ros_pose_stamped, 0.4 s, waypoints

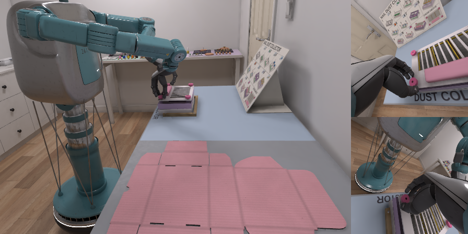R 486 -100 95, 0 1 -100, -73 69 1, 30, tips 15 25 124, 24 69 126, 7 69 125. L 490 97 95, 0 -1 -100, -90 -44 1, 30, tips 15 -24 124, 24 -69 126, 6 -69 125. Base. Camera 683 -1117 418, -12 91 -39, 99 11 -6
right_pose: {position: {x: 0.4856, y: -0.0999, z: 0.0955}, orientation: {x: -0.395, y: 0.919, z: 0.004, w: 0.000}}
right_gripper: {position: 0.0295}
right_thumb: {thumb_x: 0.0147, thumb_y: 0.0246, thumb_z: 0.1244}
right_index: {index_x: 0.0237, index_y: 0.0692, index_z: 0.1256}
right_middle: {middle_x: 0.0065, middle_y: 0.0690, middle_z: 0.1248}
left_pose: {position: {x: 0.4895, y: 0.0973, z: 0.0954}, orientation: {x: 0.849, y: -0.528, z: 0.002, w: 0.006}}
left_gripper: {position: 0.0301}
left_thumb: {thumb_x: 0.0153, thumb_y: -0.0241, thumb_z: 0.1241}
left_index: {index_x: 0.0238, index_y: -0.0690, index_z: 0.1256}
left_middle: {middle_x: 0.0063, middle_y: -0.0694, middle_z: 0.1253}
base: {forward: 0.0000, left: 0.0000, turn_left: 0.000}

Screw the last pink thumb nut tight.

right_pose: {position: {x: 0.4860, y: -0.1008, z: 0.0924}, orientation: {x: -0.589, y: 0.808, z: 0.001, w: -0.003}}
right_gripper: {position: 0.0193}
right_thumb: {thumb_x: 0.0148, thumb_y: 0.0291, thumb_z: 0.1244}
right_index: {index_x: 0.0237, index_y: 0.0637, index_z: 0.1256}
right_middle: {middle_x: 0.0065, middle_y: 0.0642, middle_z: 0.1255}
left_pose: {position: {x: 0.4885, y: 0.0980, z: 0.0920}, orientation: {x: 0.945, y: -0.326, z: 0.000, w: 0.000}}
left_gripper: {position: 0.0205}
left_thumb: {thumb_x: 0.0153, thumb_y: -0.0276, thumb_z: 0.1241}
left_index: {index_x: 0.0238, index_y: -0.0636, index_z: 0.1256}
left_middle: {middle_x: 0.0063, middle_y: -0.0639, middle_z: 0.1253}
base: {forward: -0.0003, left: 0.0000, turn_left: 0.000}
